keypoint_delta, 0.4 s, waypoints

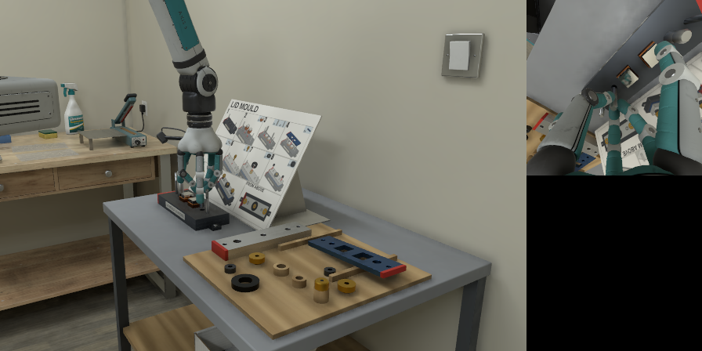R -147 327 1106, 0 100 0, 92 0 40, 6, tips 0 -12 147, 89 -29 145, 6 8 147, -6 9 146, -89 -29 145. Base. Camera 413, 0 26 97, 100 -1 0

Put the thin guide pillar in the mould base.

R501506500505499503494499498t500516490i501500500m492488491r508489492l500500500 B500500500
